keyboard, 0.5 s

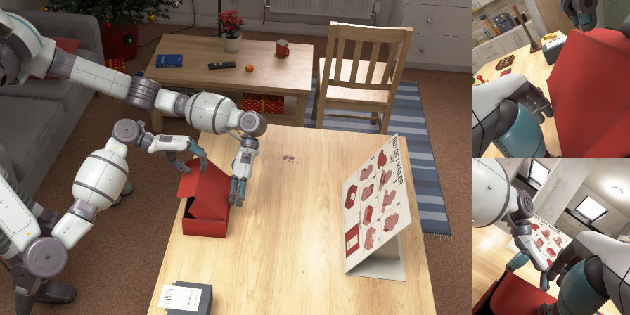R -119 1198 1371, 51 86 -7, 85 -51 -10, 40, tips 22 29 153, 29 89 155, 5 89 155. L 18 1326 1376, -17 98 -12, 2 13 99, 68, tips 21 -13 153, 30 -102 154, 5 -102 155. Base. Camera 2161, 1 64 76, 100 -2 0

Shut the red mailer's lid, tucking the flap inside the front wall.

R> d8 f33 s1 L> thumb 0 -1 1 index 0 -1 1
